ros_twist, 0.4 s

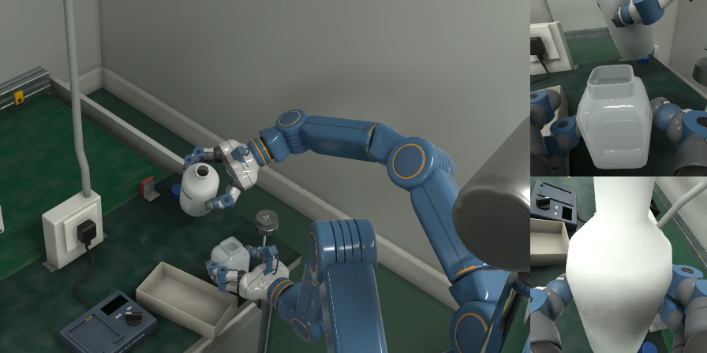R 687 -182 158, 40 82 -40, 88 -22 42, 65, tips 0 -45 116, 15 43 117, -15 43 117. L 546 -139 67, 98 -13 -14, -14 -99 -3, 64, tips 0 36 115, 15 -60 117, -15 -41 117. Camera -183 787 1303, 45 -61 -65, -76 -65 8

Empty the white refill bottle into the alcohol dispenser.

right_twist: {linear: {x: 0.029, y: -0.007, z: -0.008}, angular: {x: 0.66, y: 0.54, z: -0.48}}
right_gripper: {position: 0.050}
right_thumb: {thumb_x: 0.000, thumb_y: 0.000, thumb_z: 0.000}
right_index: {index_x: 0.000, index_y: 0.000, index_z: 0.000}
right_middle: {middle_x: 0.000, middle_y: 0.000, middle_z: 0.000}
left_twist: {linear: {x: 0.000, y: 0.000, z: 0.000}, angular: {x: 0.00, y: 0.00, z: 0.00}}
left_gripper: {position: 0.049}
left_thumb: {thumb_x: 0.000, thumb_y: 0.000, thumb_z: 0.000}
left_index: {index_x: 0.000, index_y: 0.000, index_z: 0.000}
left_middle: {middle_x: 0.000, middle_y: 0.000, middle_z: 0.000}
